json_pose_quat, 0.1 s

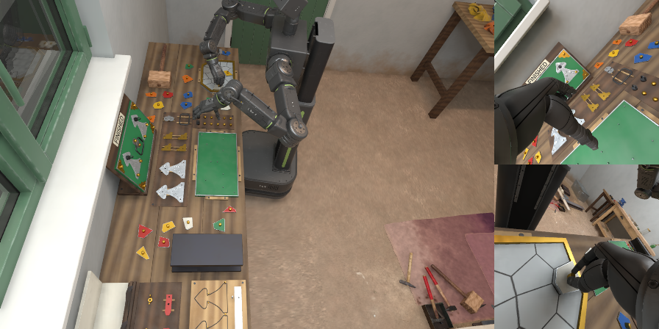R 359 13 38, 1 4 -100, -71 70 2, 1, tips 13 30 104, 13 50 105, 6 37 54, -8 35 48, -18 34 44. L 354 433 224, 0 0 -100, -100 0 0, 81, tips 13 10 103, 18 -89 104, 3 -90 105, -11 -90 102, -24 -88 86. Base. Camera 205 1384 1251, -4 -58 -81, -99 -10 11
{"right": {"position": [0.359, 0.013, 0.038], "rotation": [0.014, -0.384, 0.923, 0.016], "gripper": 0.001, "thumb": [0.013, 0.030, 0.104], "index": [0.013, 0.050, 0.105], "middle": [0.006, 0.037, 0.054], "ring": [-0.008, 0.035, 0.048], "little": [-0.018, 0.034, 0.044]}, "left": {"position": [0.354, 0.433, 0.224], "rotation": [0.001, 0.707, -0.708, 0.000], "gripper": 0.081, "thumb": [0.013, 0.010, 0.103], "index": [0.018, -0.089, 0.104], "middle": [0.003, -0.090, 0.105], "ring": [-0.011, -0.090, 0.102], "little": [-0.024, -0.088, 0.086]}, "base": [0.000, 0.000, 0.000]}

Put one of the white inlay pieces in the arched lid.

{"right": {"position": [0.359, 0.013, 0.034], "rotation": [0.016, -0.384, 0.923, 0.021], "gripper": 0.000, "thumb": [0.014, 0.037, 0.102], "index": [0.014, 0.043, 0.103], "middle": [0.005, 0.037, 0.055]}, "left": {"position": [0.355, 0.434, 0.223]}}
